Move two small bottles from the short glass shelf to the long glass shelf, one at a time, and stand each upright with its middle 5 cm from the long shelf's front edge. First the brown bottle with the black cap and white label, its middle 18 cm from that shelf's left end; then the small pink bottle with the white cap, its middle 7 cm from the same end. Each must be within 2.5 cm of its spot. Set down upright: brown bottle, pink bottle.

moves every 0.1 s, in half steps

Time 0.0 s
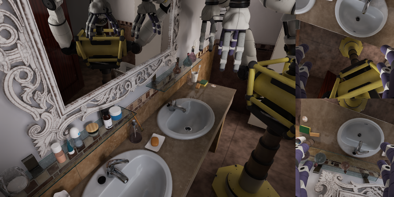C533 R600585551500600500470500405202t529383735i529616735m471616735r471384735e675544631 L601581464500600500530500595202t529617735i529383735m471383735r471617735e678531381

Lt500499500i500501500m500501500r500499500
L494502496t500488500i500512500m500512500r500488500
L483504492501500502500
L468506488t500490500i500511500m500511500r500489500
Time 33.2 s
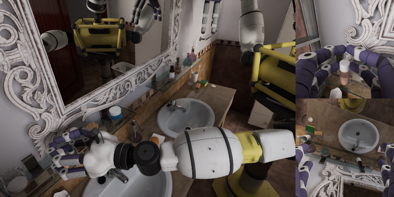C533 R600558551500600500470500405202t529383735i529616735m471616735r471384735e687510623 L414620356403509522522500598000t530515730i529491728m471475734r471526734e613603344

hold
Lt500500501i500500501m500518493r500482493
Lt500499500i500501499m500519493r500480493
Lt500499500
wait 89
L500498500
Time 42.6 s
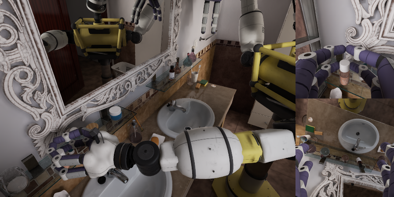C533 R600558551500600500470500405202t529383735i529616735m471616735r471384735e687510623 L414620356403509522522500598000t530514730i529491728m471475734r471526734e613603344

L500486500
L503472501
L516456502
L529446502
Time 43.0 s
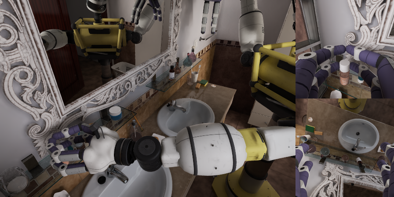C533 R600558552500600500470500405202t529383735i529616735m471616735r471384735e687510623 L416613356403508521521500598000t530514730i529491728m471475734r471526734e615599342

L548448509
L559456524
L564468544
L558482560e535522427
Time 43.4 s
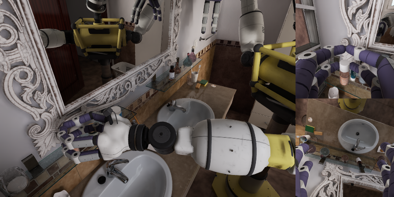C533 R600558551500600500470500405202t529383735i529616735m471616735r471384735e687510623 L426605361402509520520500598000t530514730i529491728m471475734r471526734e624593323

L557494578500504500500r500481493e527540442
L557498582e518546457
L560500585501506502500e515538465
L557500584501510502500e515530471
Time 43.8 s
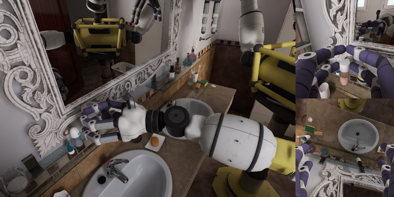C533 R600558551500600500470500405202t529383735i529616735m471616735r471384735e687510623 L441604379403510520521500598000t530514730i529491728m471475734r471526734e629601313

L556502585501514502500e515520476
L557506588503518501500e511506482
L556506586500518500500e512502483
L556506585500520500500e508498488
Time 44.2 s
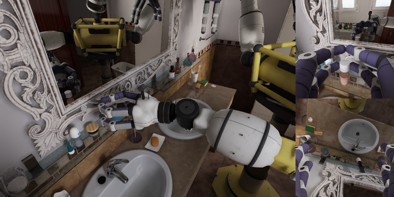C533 R600558551500600500470500405202t529383735i529616735m471616735r471384735e686510623 L453603398405509530531501595000t530514730i529491728m471475734r471526734e631604308

L555504587502520499500
L554508585502522499500
L551508589500522500500
L551508589499524498500e500500500
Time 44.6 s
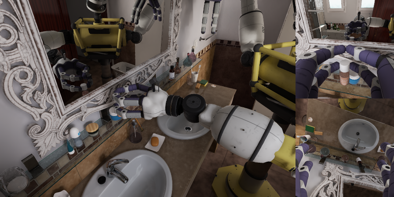C533 R600558551500600500470500405202t529383735i529616735m471616735r471384735e687510623 L465604417410509543543500590000t530514730i529491728m471475734r471526734e633604307

L550506587499524498500e499494503
L551506589500524500500e497478508
L550508592502524499500
L549508590501524497500
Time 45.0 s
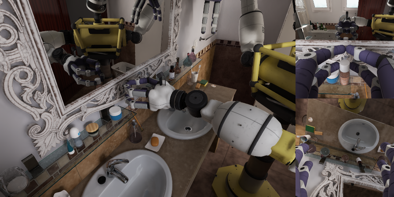C533 R600558551500600500470500405202t529383735i529616735m471616735r471384735e687510623 L475604434417508555555500583000t530514730i529491728m471475734r471526734e632603308

L548506586499524498500
L548506586500524500500
L549506590500524500500
L549508590499522498500
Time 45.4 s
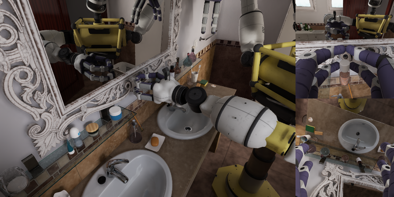C533 R600558551500600500470500405202t529383735i529616735m471616735r471384735e687510623 L487605455428508569570500572000t530514730i529491728m471475734r471526734e630598312

L548504588499522498500
L550504587499522498500
L550504587499520498500
L549502590500518500500
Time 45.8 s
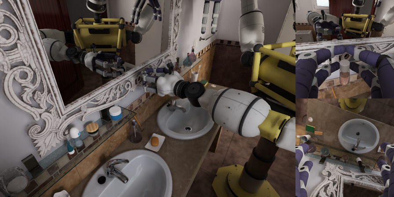C533 R600558551500600500470500405202t529383735i529616735m471616735r471384735e687510623 L499606475439509579579500561000t530514730i529491728m471475734r471526734e627592318

L548504588498516501500
L551504589500516500500
L550502587499514498500
L551504589499512498500
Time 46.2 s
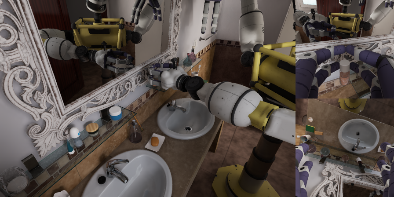C533 R600558551500600500470500405202t529383735i529616735m471616735r471384735e687510623 L510606494448509585585500552000t530514730i529491728m471475734r471526734e623590326

L550500587500508500500
L548504582
L542510569e476548530
L534520555e480552524
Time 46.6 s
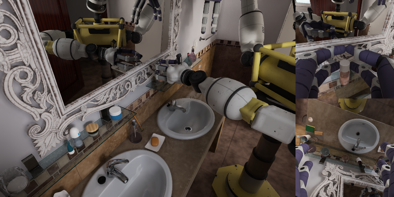C533 R600558551500600500470500405202t529383735i529616735m471616735r471384735e687510623 L519608511450510586586500551000t530514730i529491728m471475734r471526734e618596334

L525534541e482564519
L514548527e485582511
L508546514e492578501
L504534505e495560502
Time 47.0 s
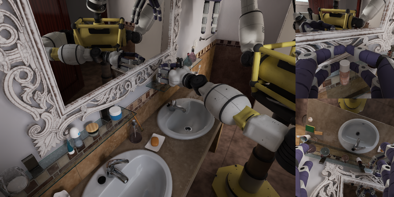C533 R600558551500600500470500405202t529383735i529616735m471616735r471384735e687510623 L523617516450510586586500551000t530514730i529491728m471475734r471526734e615610337

L503518501e499530498
Le501508497
L500500500500502500500
hold
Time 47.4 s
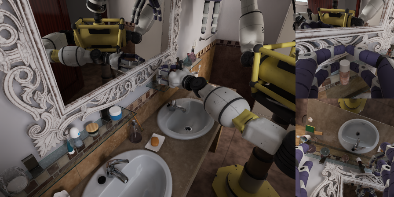C533 R600558551500600500470500405202t529383735i529616735m471616735r471384735e687511623 L523618516450509586587500550000t530514730i529491728m471475734r471526734e615614337

hold
hold
hold
hold
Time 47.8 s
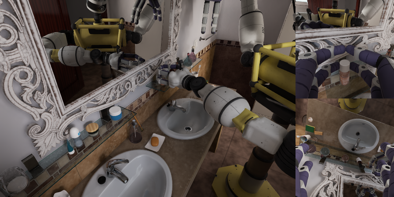C533 R600558551500600500470500405202t529383735i529616735m471616735r471384735e687510623 L523618516451509586587500550000t530514730i529491728m471475734r471526734e615613337

hold
hold
hold
hold
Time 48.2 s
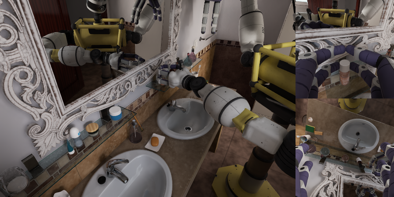C533 R600558551500600500470500405202t529383735i529616735m471616735r471384735e687510623 L523618516451509586587500550000t530514730i529491728m471475734r471526734e615613337

hold
hold
hold
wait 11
L500502500
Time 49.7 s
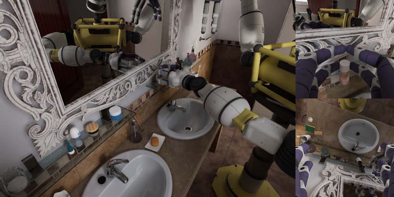C533 R600558551500600500470500405202t529383735i529616735m471616735r471384735e687510623 L523618516451509586587500550000t530514730i529491728m471475734r471526734e615613337

L500506500
L500508500
L500508500
L500508500
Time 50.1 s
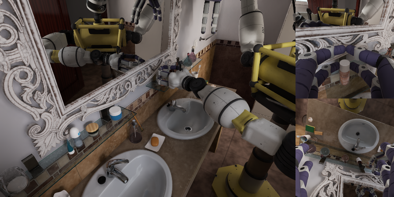C533 R600558551500600500470500405202t529383735i529616735m471616735r471384735e687510623 L523620516451509586587500550000t530514730i529491728m471475734r471526734e615614337

L500510500
L500508500
L500500500
hold
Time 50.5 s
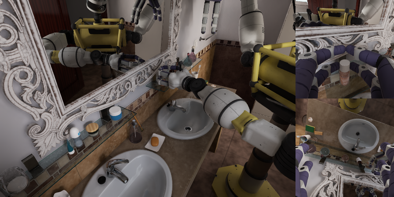C533 R600558551500600500470500405202t529383735i529616735m471616735r471384735e687510623 L523620516451509586587500550000t530514730i529491728m471475734r471526734e615615337

L500500500
hold
hold
hold
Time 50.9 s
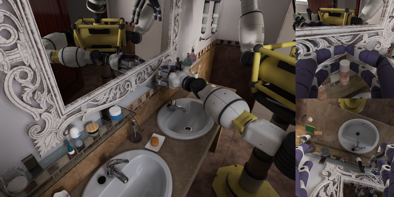C533 R600558551500600500470500405202t529383735i529616735m471616735r471384735e687510623 L523620516451509586587500550000t530514730i529491728m471475734r471526734e615615337

hold
hold
hold
hold
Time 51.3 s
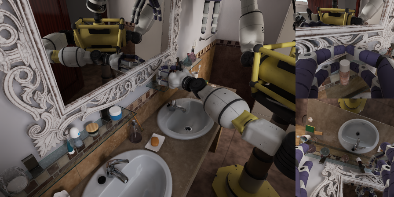C533 R600558551500600500470500405202t529383735i529616735m471616735r471384735e687510623 L523620516451509586587500550000t530514730i529491728m471475734r471526734e615615337

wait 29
Lt500502500i500499501m500517494r500483494
Lt500511502i500488503m500505497r500495497
Lt500521504i500474506m500491500r500509500
Lt500523504i500471506m500485501r500515501
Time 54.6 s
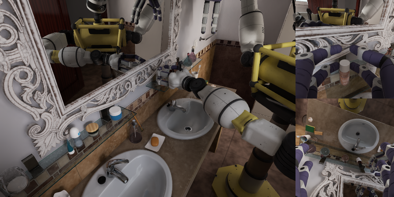C533 R600558551500600500470500405202t529383735i529616735m471616735r471384735e687510623 L523620516451509586587500550030t530530733i529474732m471471733r471529733e615615337

Lm500484501r500516501
Lm500490501r500509501
Lm500497500
hold
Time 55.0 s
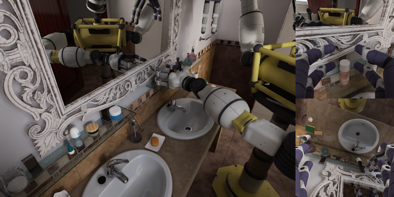C533 R600558551500600500470500405202t529383735i529616735m471616735r471384735e687510623 L523620516451509586587500550055t530541735i529460735m471459734r471542734e615615337

Lr500499500
hold
L500496500
L501488497
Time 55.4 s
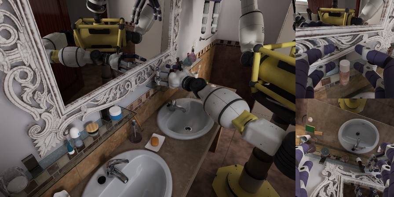C533 R600558551500600500470500405202t529383735i529616735m471616735r471384735e687510623 L523620516451509586587500550055t530541735i529460735m471459734r471541734e615615337

L504478494
L508466488
L513458476
L520458461
